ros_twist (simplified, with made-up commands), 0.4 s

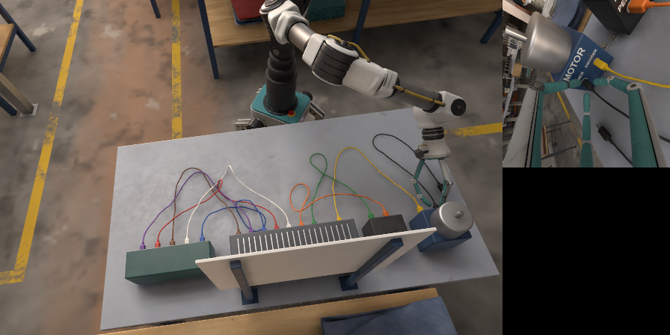R 786 -521 65, 47 -65 -59, -35 48 -80, 30, tips 0 -19 198, 20 13 199, -18 12 199. Base. Camera 506 -1121 1039, -27 40 -87, 88 47 -6

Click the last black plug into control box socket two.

twist: {linear: {x: -0.037, y: 0.146, z: 0.056}, angular: {x: 0.12, y: 0.11, z: 0.20}}
gripper: {position: 0.028}
thumb: {thumb_x: 0.000, thumb_y: 0.000, thumb_z: 0.002}
index: {index_x: -0.005, index_y: -0.005, index_z: 0.000}
middle: {middle_x: 0.000, middle_y: 0.000, middle_z: 0.000}
cmd_vel: {linear: {x: 0.000, y: 0.000}, angular: {z: 0.000}}
